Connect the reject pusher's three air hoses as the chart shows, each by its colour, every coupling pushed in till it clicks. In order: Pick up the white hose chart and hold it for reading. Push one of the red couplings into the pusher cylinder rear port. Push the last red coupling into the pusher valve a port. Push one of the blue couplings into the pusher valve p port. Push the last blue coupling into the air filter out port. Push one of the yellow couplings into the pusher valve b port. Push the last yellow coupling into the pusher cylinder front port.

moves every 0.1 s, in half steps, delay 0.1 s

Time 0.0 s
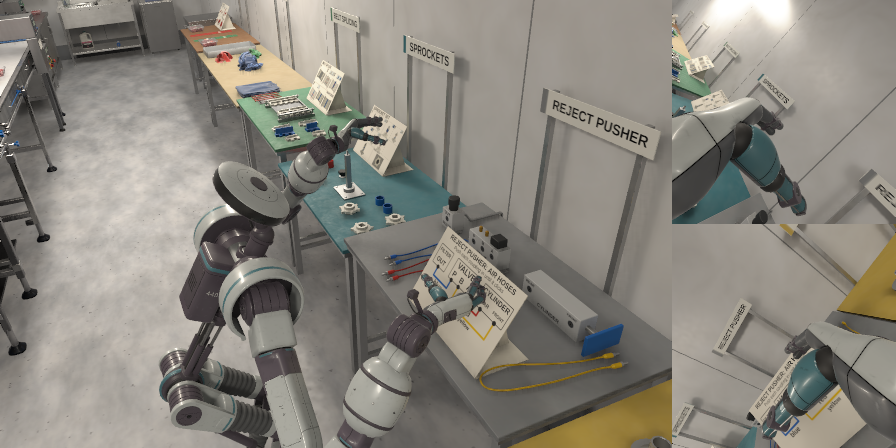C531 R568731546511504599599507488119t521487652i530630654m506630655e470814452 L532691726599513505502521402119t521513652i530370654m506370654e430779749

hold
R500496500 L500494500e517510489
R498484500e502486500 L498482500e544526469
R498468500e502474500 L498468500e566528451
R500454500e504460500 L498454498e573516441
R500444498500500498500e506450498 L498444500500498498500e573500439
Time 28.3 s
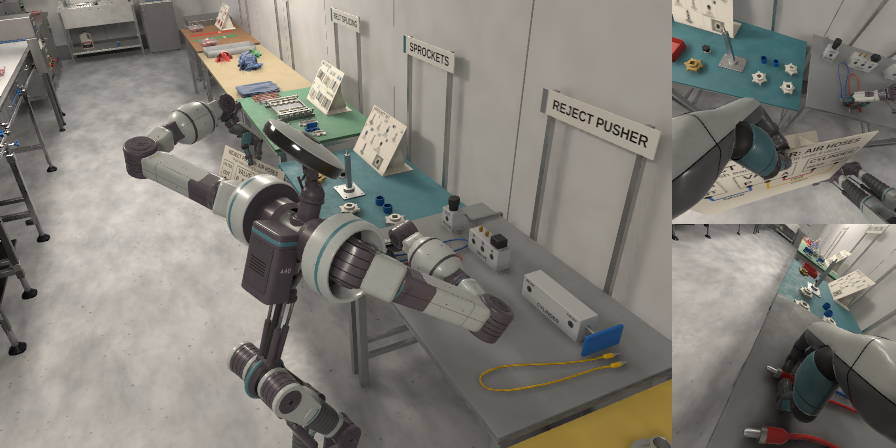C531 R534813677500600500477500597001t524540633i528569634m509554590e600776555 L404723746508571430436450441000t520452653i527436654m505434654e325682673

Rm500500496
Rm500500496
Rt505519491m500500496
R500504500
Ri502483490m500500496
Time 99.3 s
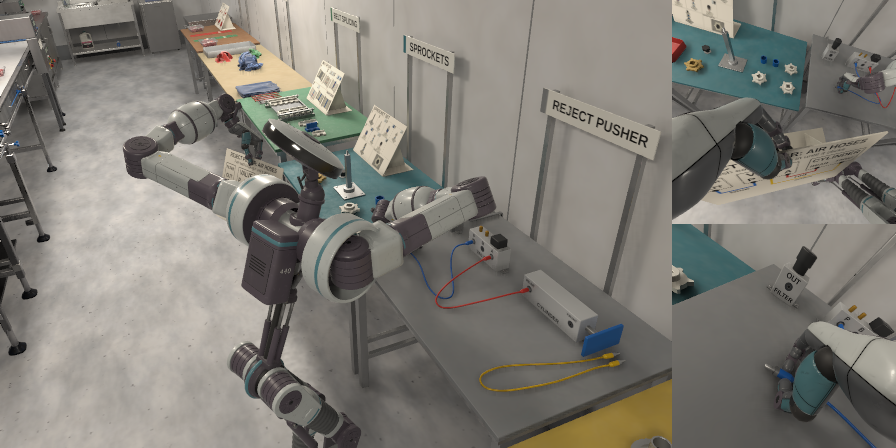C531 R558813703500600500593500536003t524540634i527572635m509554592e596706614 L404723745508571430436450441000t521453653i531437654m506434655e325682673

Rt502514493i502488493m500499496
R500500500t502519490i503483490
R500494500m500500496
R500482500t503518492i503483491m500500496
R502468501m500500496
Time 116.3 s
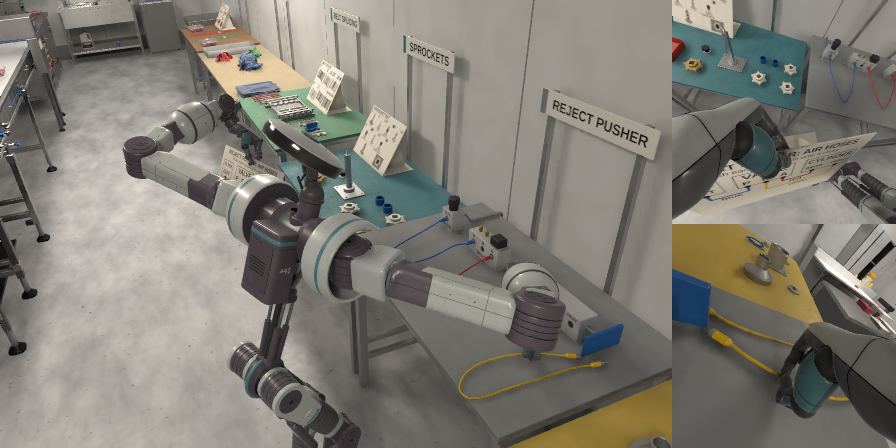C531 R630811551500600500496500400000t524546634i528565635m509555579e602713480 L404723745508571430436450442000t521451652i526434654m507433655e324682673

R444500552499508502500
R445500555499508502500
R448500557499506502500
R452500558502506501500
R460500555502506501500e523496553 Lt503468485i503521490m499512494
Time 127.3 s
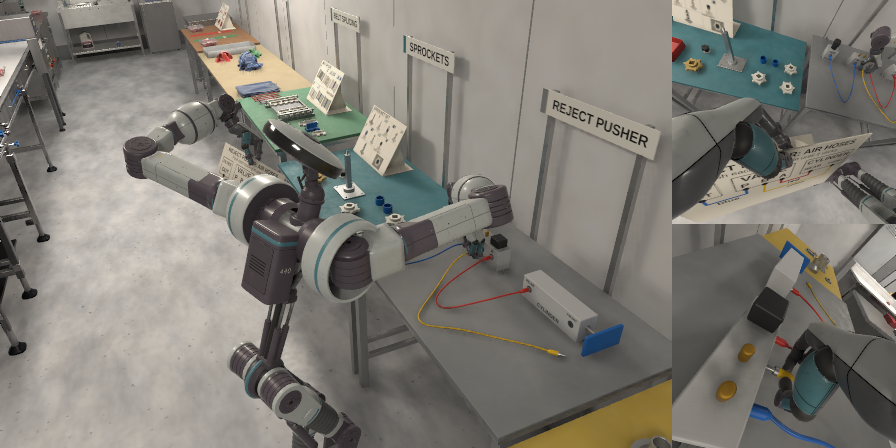C531 R615803679494600507525508404000t525542632i527570635m509555579e606705598 L404723746508571430436450442000t523452653i532435655m505434654e325682673

R513500505 Lm501513493
R509500504
Lt506468485i504523489
hold
Lt505468485m501510494
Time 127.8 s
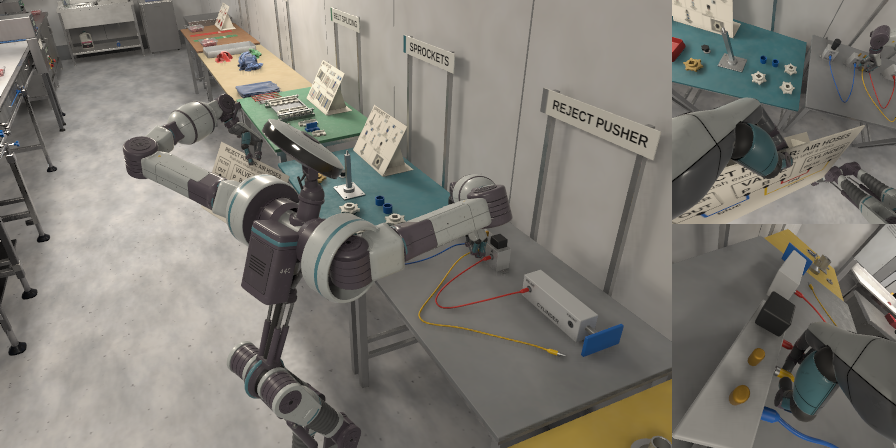C531 R617803680494600507525508404000t524542632i527570635m509555579e605706599 L404723746509571430436450442000t523452653i525435655m505436654e325682673

Li501522490
hold
Lt503468485i500521491m502510495
R503500499t502518491 Li497519491
R507500503
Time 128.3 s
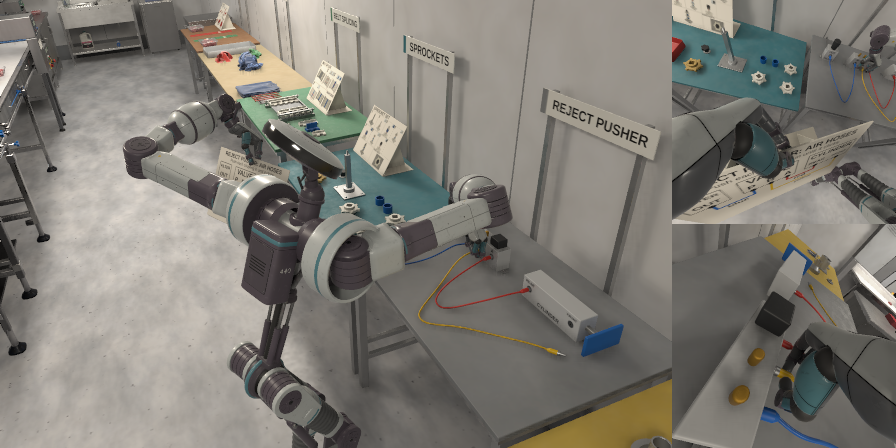C531 R618804680494600507525508404000t524542632i527570635m509555579e606706599 L404723745509571430436450442000t524452653i527435655m505436653e325682673

R515500506 Lt503468485i504524489
R518502509
R520502510
R518502509 Lt501468485i501522490
R519500506
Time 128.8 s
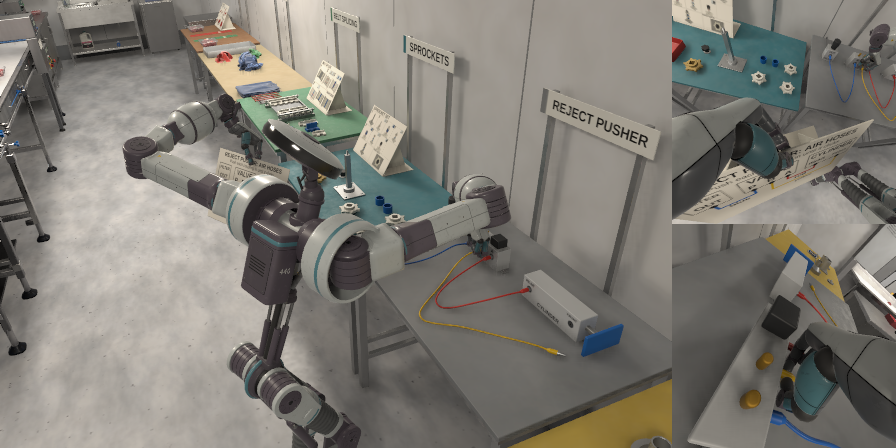C531 R620804681494600507525508404000t522543632i527571635m509555579e605706601 L404723745509571430436450442000t524452653i529435655m506436654e325682673

R517502505
hold
hold
hold
Lt500468485
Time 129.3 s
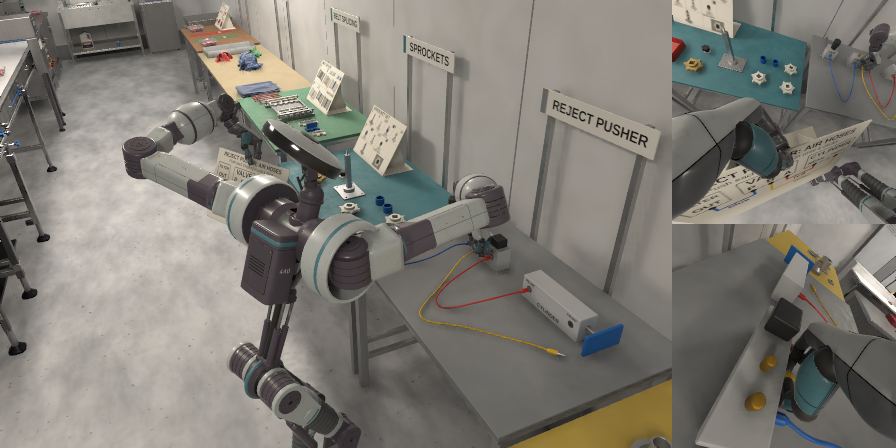C531 R621803681495600507525508404000t522543632i527571635m509555579e605707601 L404723745509571430436450442000t524452653i528435655m506436654e325682673

hold
hold
R507502503t503512494i502488493
R504502502t501504498i501496498
Rt500499500i500499500 Lt499468485
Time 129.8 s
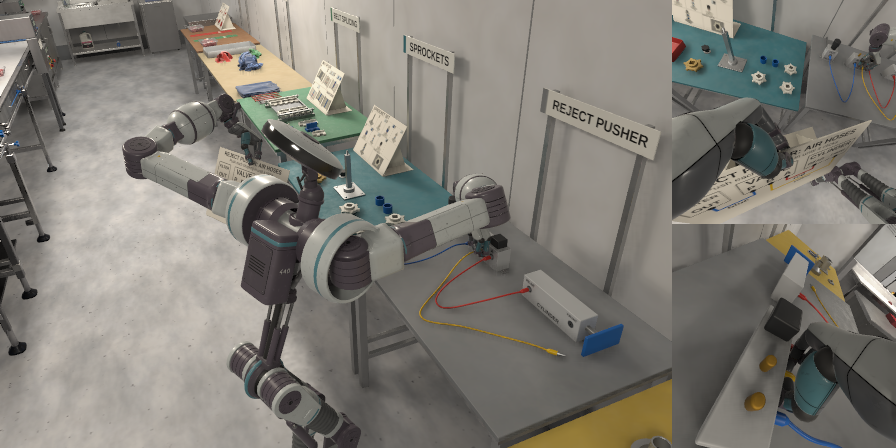C531 R621803681495600507525508404000t522543632i527571635m509555579e605707601 L404723745509571430436450442000t524452653i528435655m506436654e325682673

Ri500500499
R502502501t500499500i500500499
R500498500i500501500
R499490497t501497500i500503500
R499476493t502492501i499509500m500499505 Lt498468485
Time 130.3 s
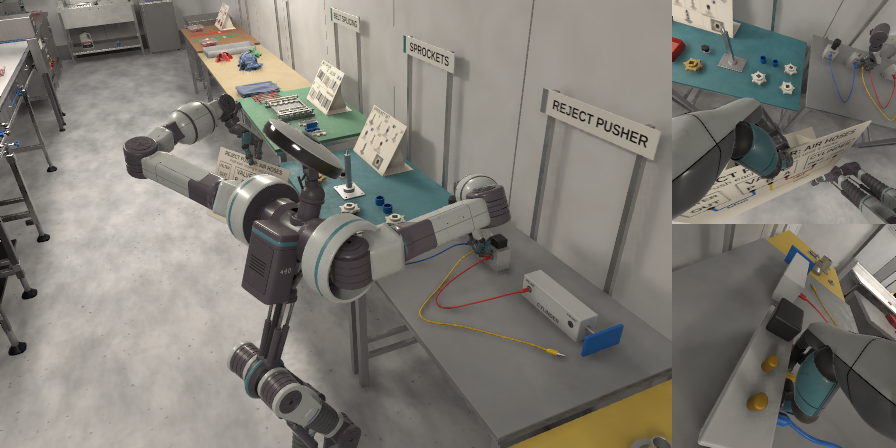C531 R622803681494600507525508404003t521540632i527573635m509555579e605707601 L404723746508571430436450442000t524452653i528435655m506436654e325682673

R498454478500504500500t502488501i498513499m500500507
R497438455500506500500t502492501i499509500m500500507
R498442417498512499500t501498500m499500508
R500458385498516499500m499500507
R506480366496522500500m500500505e538472382
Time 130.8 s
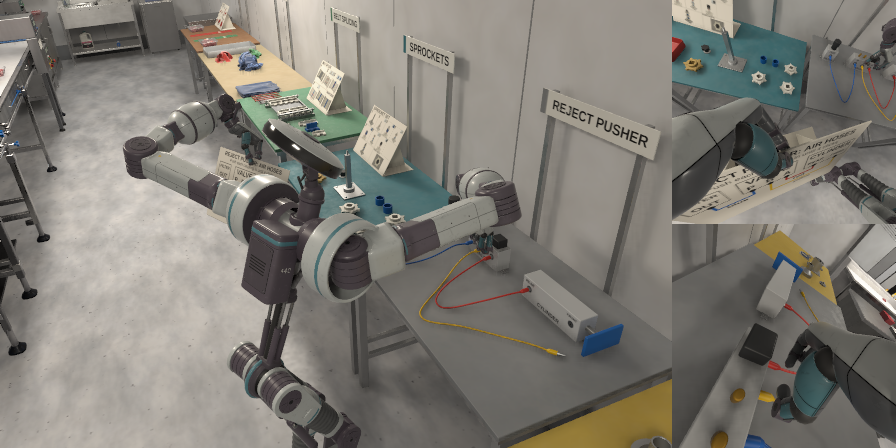C531 R621792670496600507520508402019t524531633i526585635m509555589e609699591 L404723746509571430436450442000t523452653i528435655m506436654e325682673

R511494364496524500500m500500503e532480386
R517506364496524500500e528494386 Lt497468485i501523489m501509495
R520510368496526500500e523500382
R526512368496528500500e517504386
R529512367496528500500e511504385 Li500521490m501510495
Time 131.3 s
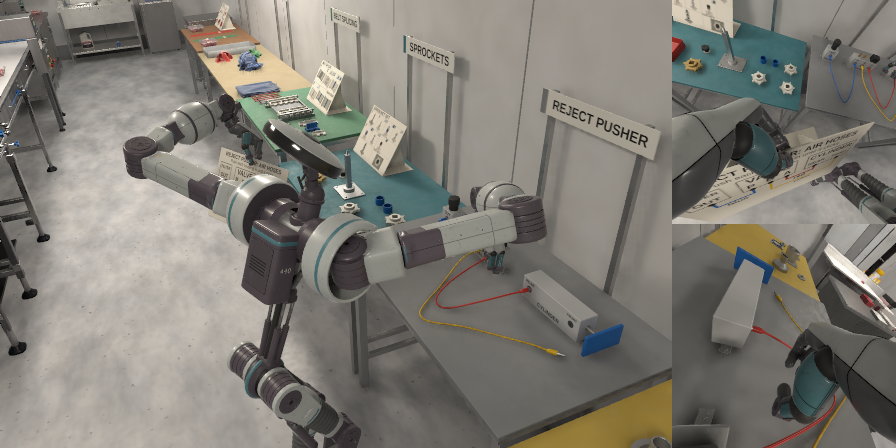C531 R624791636498600506499506400018t524532633i526585635m508555593e617695561 L404723746509571430436450442000t523452653i529435655m506435654e325682673

R532512366495528502500e505506388
R533512369495528502500e500508390
R534512371494528500500e495508392 Lt496468485i499519491
R534510371494528500500e491512392
R536506370496528500500e485508394 Lt497468485i496515493
